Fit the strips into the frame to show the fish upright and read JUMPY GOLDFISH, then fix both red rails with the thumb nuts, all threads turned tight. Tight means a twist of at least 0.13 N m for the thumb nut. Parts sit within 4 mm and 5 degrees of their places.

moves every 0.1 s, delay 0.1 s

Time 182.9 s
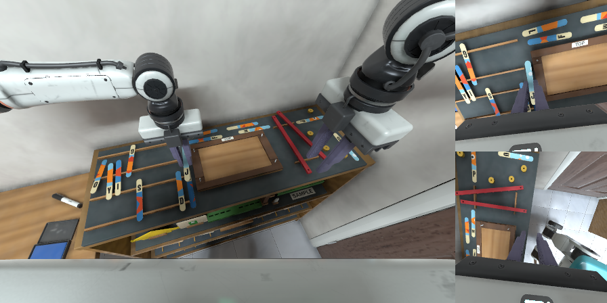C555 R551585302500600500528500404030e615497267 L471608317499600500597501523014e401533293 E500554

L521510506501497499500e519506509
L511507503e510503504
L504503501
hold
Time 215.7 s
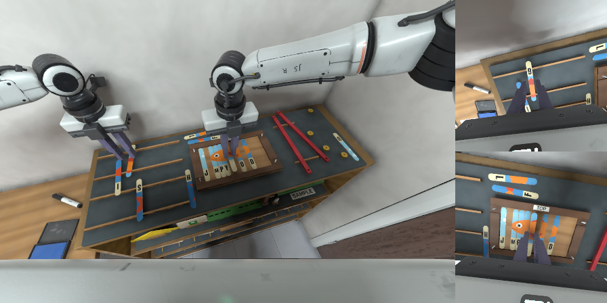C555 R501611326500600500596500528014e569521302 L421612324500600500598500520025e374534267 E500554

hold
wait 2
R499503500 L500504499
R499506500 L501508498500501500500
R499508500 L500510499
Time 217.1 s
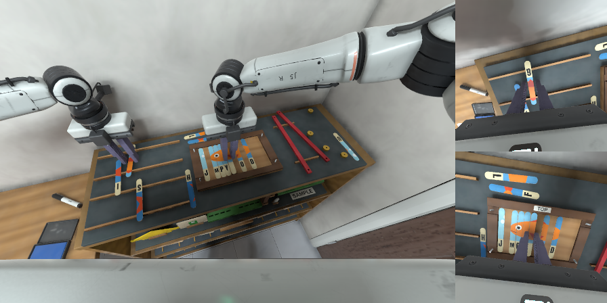C555 R501615326500600500596500528015e568523302 L421617324500600500598500519014e374536267 E500554

hold
hold
R500498500 L500499500
R500491500e499492499 L500491500
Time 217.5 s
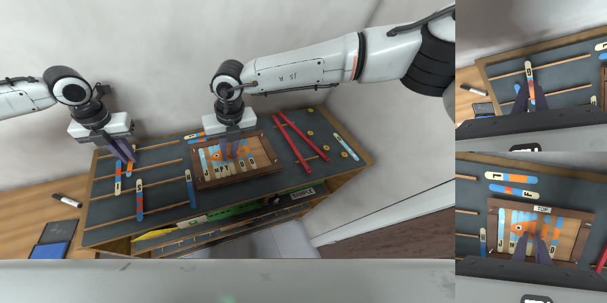C555 R501615326500600500596500528019e568523302 L421617324500600500598500519014e374536267 E500554

R501484500500500500511 L502482500500501500500
R506484501 L509480500500509500500
R513488503 L518483500500519500500
R521492507 L529489502500530500500
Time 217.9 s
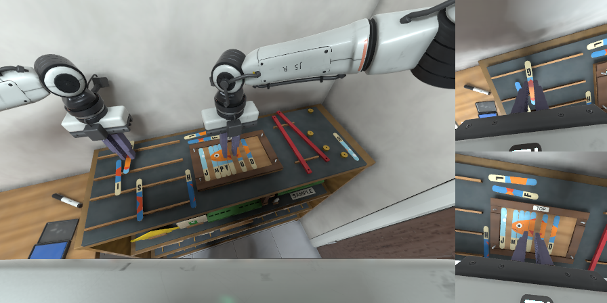C555 R502610326500600500596500528019e569519302 L423611324500600500599500513014e374534267 E500554

R526495508e511499499 L537494501499538500500e517496523
R530497509 L542497501499543500500e522496527
R532497508 L543497502500546500500e523498526
R532498509 L544497502501546499500e525499525
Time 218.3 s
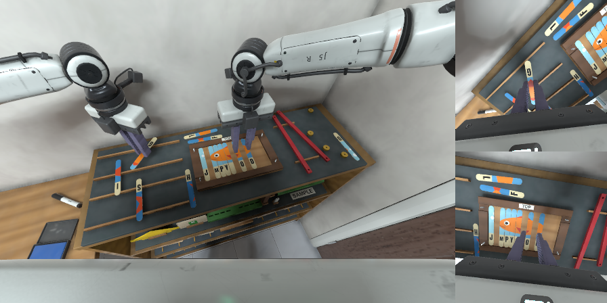C555 R513607329500600500596500528030e578517300 L438607324500600499591500459014e382533277 E500554

R531499509 L544498501501546499500e528499525
R531499509 L544499501500547500500e529500524
R531498509 L544500501500547500500e530500522
R531498509 L544500502500546499500e532501521
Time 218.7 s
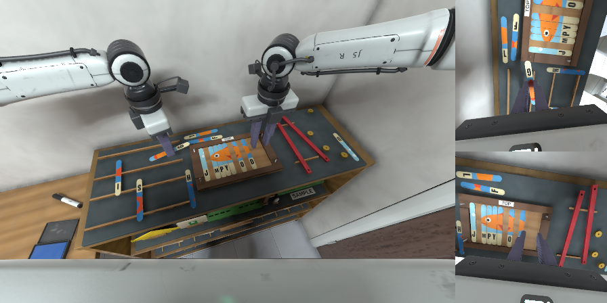C555 R527607333499600500596501528030e589518296 L458607325500600500542500409014e394533288 E500554

R531496509 L544500502500546499500e535502519
R531495509 L544501502501547499500e536502518
R531496508 L544502501501547500500e536501515
R528495508 L544502502501546500500e538502514
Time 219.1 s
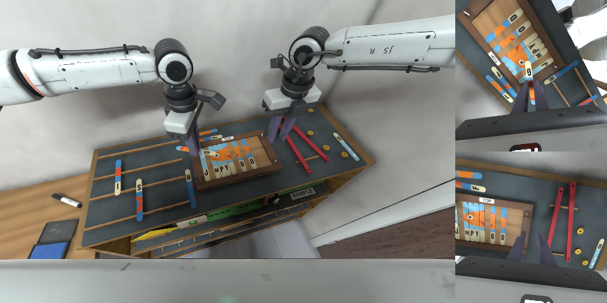C555 R540605337499600500596501528030e597518292 L478607326500600499472499404014e409533297 E500554

R525497507 L543504501500546499500e539504512
R519497506 L540504501500542499500e535503508
R513498504 L534504502500536499500e533503506
R507499502 L526507501501529499500
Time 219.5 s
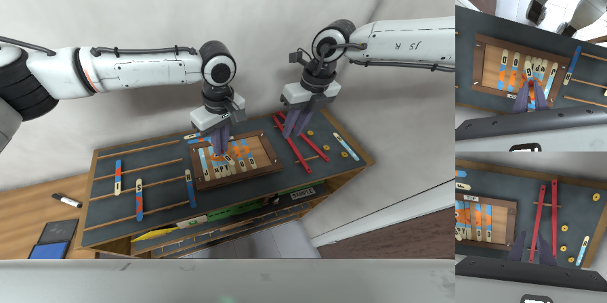C555 R551603340499600500596501528030e603518289 L496608326500600499418499443014e426534302 E500554

L519509501501520499500
L510507501500510500500
L503502500500504500500
hold
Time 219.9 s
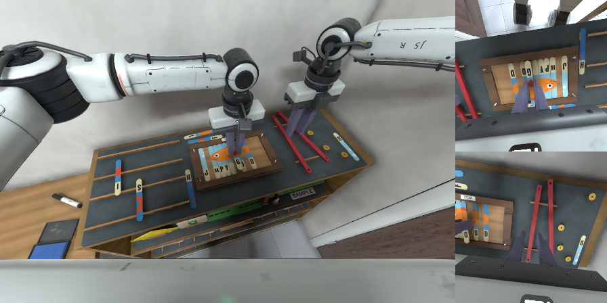C555 R553603341500600500596500528030e604518288 L505611327500600499404499473014e435536303 E500554

L499500500
hold
hold
hold
L499503501
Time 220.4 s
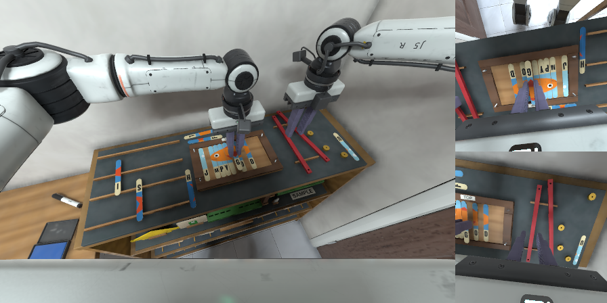C555 R553603341500600500596500528030e604518288 L505611327500600500404500473014e434536303 E500554

L498507501500499500500
L498508501
L499507501
L500506500
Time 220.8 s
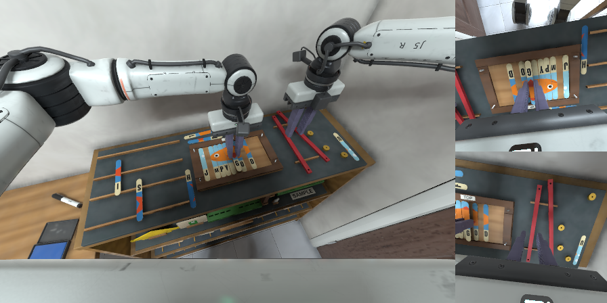C555 R553603341500600500596500528030e604518288 L504614327500600500404500472014e434538303 E500554

L501504500
L501502500
L500501500500500500510
L500501500500500500505
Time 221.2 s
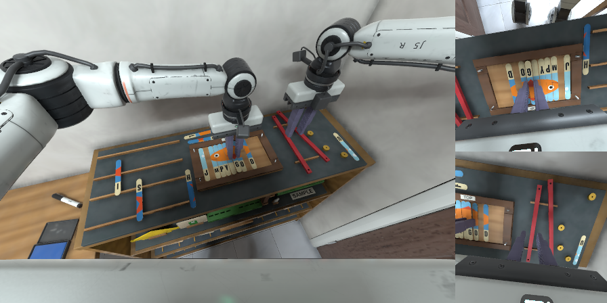C555 R553603341500600500596500528030e604518288 L505615327500600500404500472014e434538303 E500554

hold
hold
hold
hold
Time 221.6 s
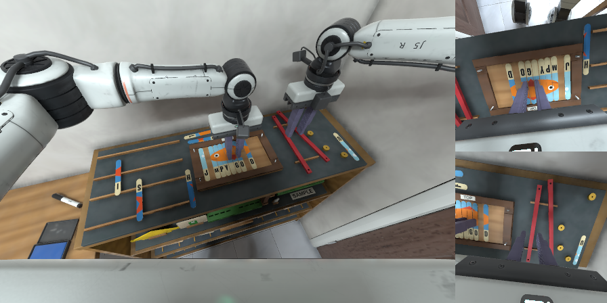C555 R553603341500600500596500528030e604518288 L505616327500600500404500472019e434539303 E500554

R498500500500501500489 L500498500
R491501501500506500500 L500490499
R481503502500512500500 L498483499500499500511
R469504504500520500500 L491483498500491500500
R460505505500527500500 L483486495500482500500
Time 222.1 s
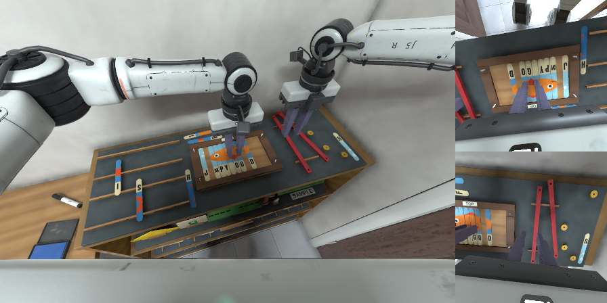C555 R547604342500600500599500514019e598518292 L504611327500600500405500470019e432536303 E500554

R455505506500530500500 L474491492500471500500e473491497
R453505505501531500500 L466494491500462500500e466493494
R453503505501532500500 L462496489500457500500e462496491
R454501506500532500500 L460497488499455500500e461496488
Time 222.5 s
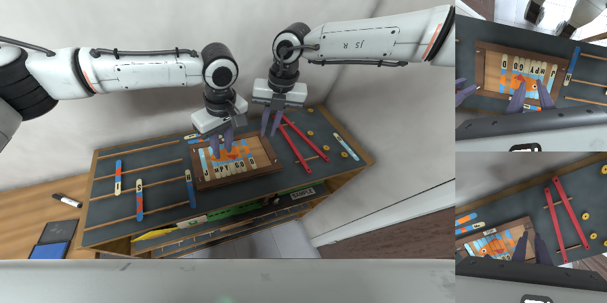C555 R527606344500600500595500469019e581518299 L491607323500600501429501429030e418533300 E500554

R455500507500532501500 L459499488499454500500
R455501506501532501500 L459499488499453501500
R453501506501532500500 L460497488499454501500
R452502505500532500500e451505501 L462495488499455500500
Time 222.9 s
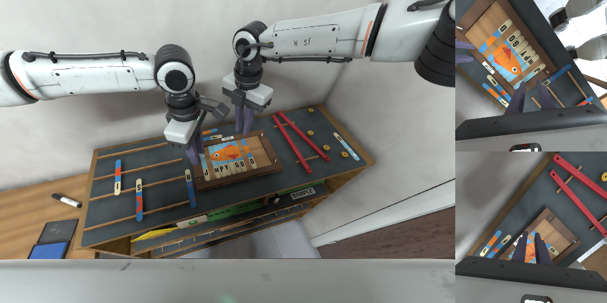C555 R507606347500600500569500427019e561520302 L473606318500600500493500400030e400532292 E500554

R455504504501529501500 L467494490499458500500
R460506503501525501500 L473495492500464501500
R470511503501520500500 L480497494500472501500e483497487
R478515502501514500500 L486498496499480500500e488496490
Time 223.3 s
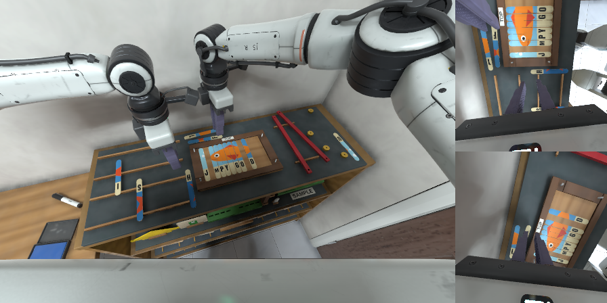C555 R488609348500600500533500406019e542525301 L460604314500600501550501413030e390532285 E500554

R488511502501507501500 L493499498499490500500
R497504501 L498499499
hold
L500500500500500500500
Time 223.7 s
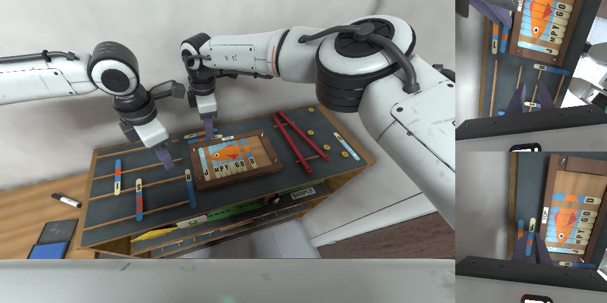C555 R484612349500600500524500403019e539528300 L457602313500600500561500421030e388530283 E500554

L500501500
R500500500
hold
hold
R501503500
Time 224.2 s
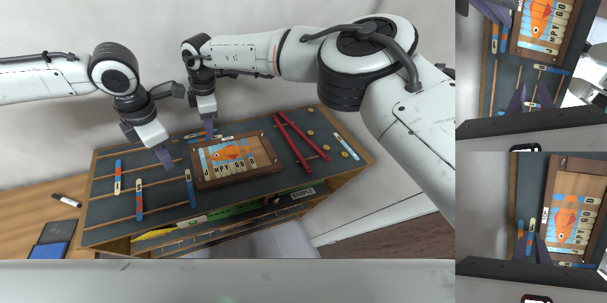C555 R484612349500600501524501403019e540527300 L457603313500600500561500421030e388530283 E500554

R501507501499500499500
R501509501
R500510499
R500509500
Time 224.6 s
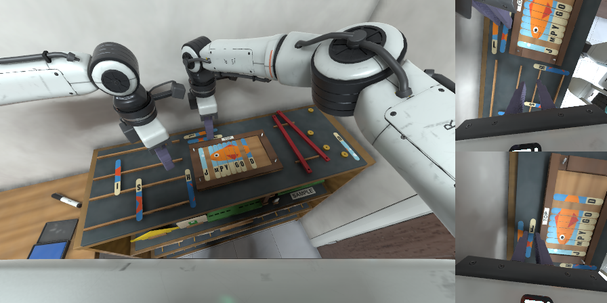C555 R484615349500600500524499403019e538530300 L457603313500600500561500421030e388530283 E500554

R500508500
R500506500
R500504500
R500503500
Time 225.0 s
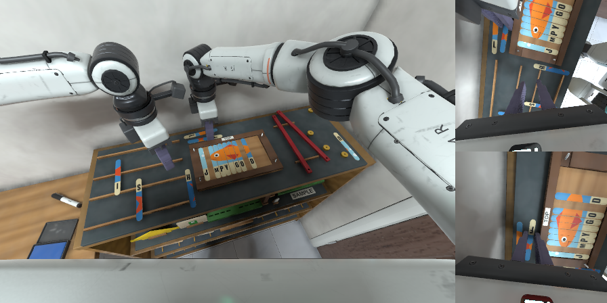C555 R484618349501600500524499403019e538532300 L457603313500600500561500421030e388530283 E500554

R500502500500500500481
hold
hold
hold
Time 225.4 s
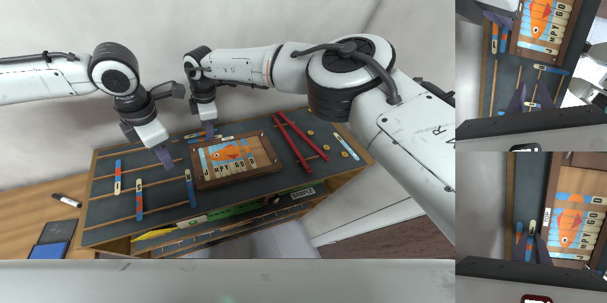C555 R484618349500600500524500403016e538532300 L457603313500600500561500421030e388530283 E500554

hold
hold
R500499500 L500500502500499500470
R500491500 L502501508501494501500
R501481500500501500500 L505503515502488501500
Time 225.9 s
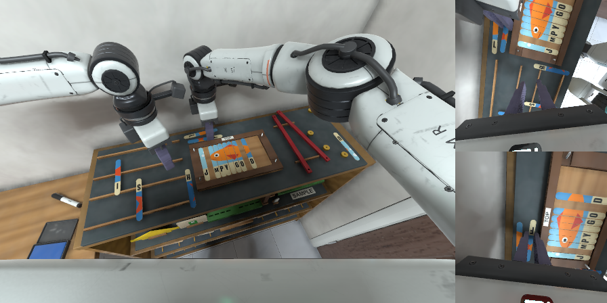C555 R484618349501600500524500403014e538532300 L457603313500600500561500421030e388530283 E500554

R510475496500509500500 L507505523503482500500
R519474492500518500500 L508506530504476500500
R528481488500528500500 L509505535505472500500
R535491483499536500500e540471500 L509504537505471500500
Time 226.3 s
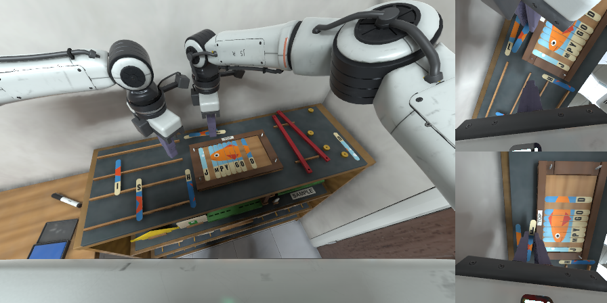C555 R488608347501600501510500401014e545523301 L460605323499600504580503440000e393531288 E500554

R538496479499541500500 L510502538506471499500
R539498478500544500500 L513501538506472499500
R537500478500545500500 L516501539506472498500
R536501478499544500500 L517502538507472498500e529501514
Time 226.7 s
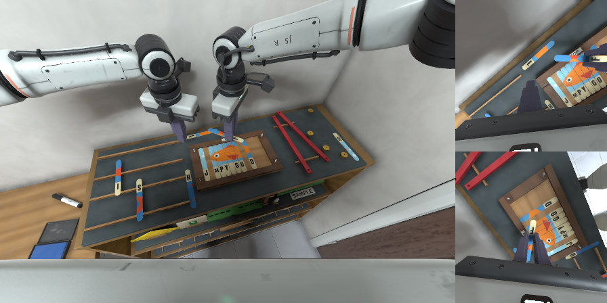C555 R505606339500600501452501412014e563511300 L464606340496599510598506481000e403533294 E500554

R532503480499540500500 L516504535506474498500e527501512
R528505482499535500500e525494493 L514505530506477497500e525503509
R522509486499527500500e524506497 L511511523505482498500
R516512491500519499500e518512500 L507516517503488498500
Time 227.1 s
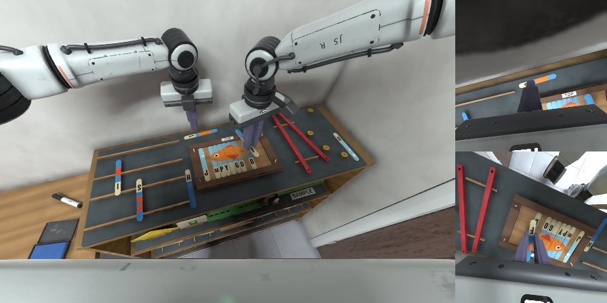C555 R520608329500600500408500460014e579506296 L472609356494598517597502525000e418535300 E500554

R508508496500510499500e509507500 L503511509502494499500
L500504503
R500500500
hold
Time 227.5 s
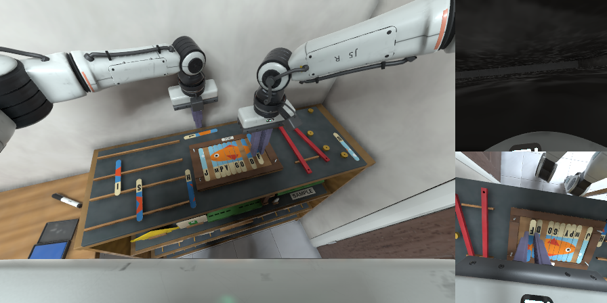C555 R523611328500600500404500472014e581508296 L473612360493598518594501533000e420537300 E500554

hold
hold
hold
R498503500 L501504499
R497507499 L501509499
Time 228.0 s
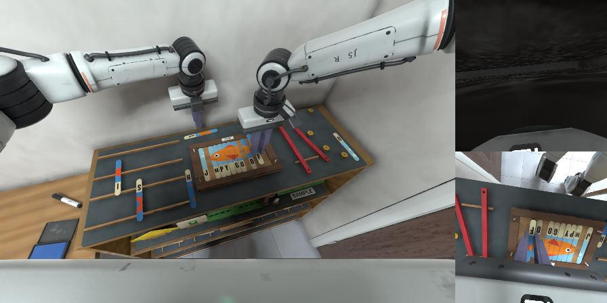C555 R523611327500600500404500472014e581508296 L473613359493598519595501532000e420537300 E500554

R498508499 L500511499
R500508500 L500510500
R500506500 L500509500
R500504500 L500506500
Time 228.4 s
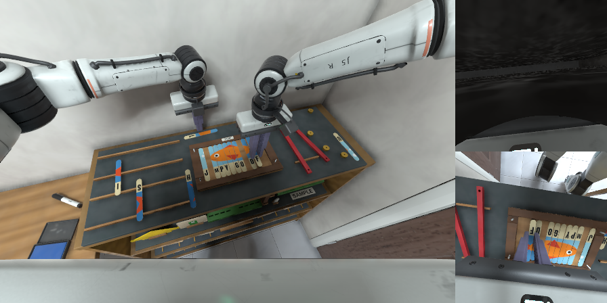C555 R522615327500600500404500472014e580510297 L473618359493598519595501532000e420539300 E500554

R500502500 L500503500
R500501500500500500510
R500501500500500500505
hold
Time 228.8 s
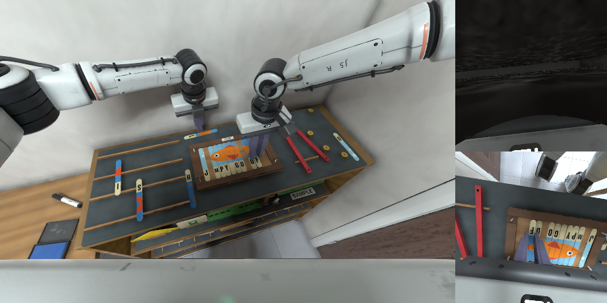C555 R522615327500600500404500472014e580510297 L473618359493598519595501532000e420540300 E500554

hold
R500498500
R500491500 L501501497
R502483500500500500507 L502501494
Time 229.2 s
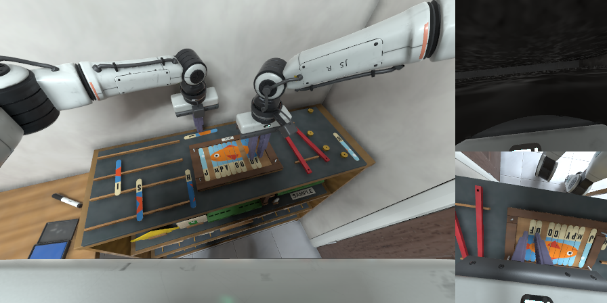C555 R522614327500600500404500472019e580509297 L473618359493598519595500532000e420540300 E500554

R508483502 L503501490
R517488504 L504501488
R528492506 L503501488
R535495507e530503489 L503501489
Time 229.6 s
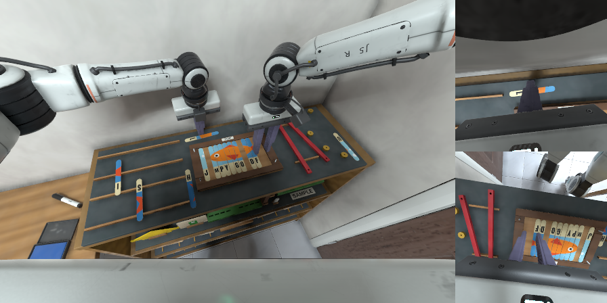C555 R530608329500600500404500472026e587507294 L475618354493598519595500532000e418540300 E500554

R539497508e534510488 L503501491
R542498509e532509487 L502499493
R543498509e528507486 L501491496
R541498509500500500500e529512485 L501481500500502500523
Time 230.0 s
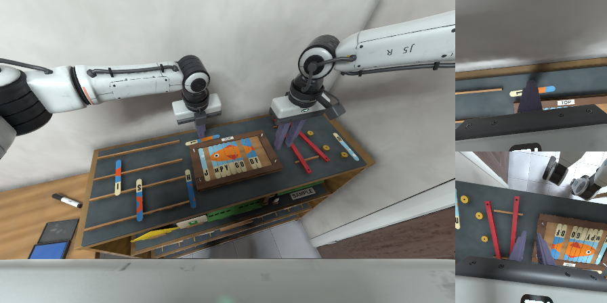C555 R548606333500600500404500472026e601510288 L476617351493598519595501532000e417539300 E500554

R542499509 L501477500498509501500
R543500509 L502479499496518502500
R542500509 L503486498495528503500e501490501
R541501508 L503494496494537504500e503493502
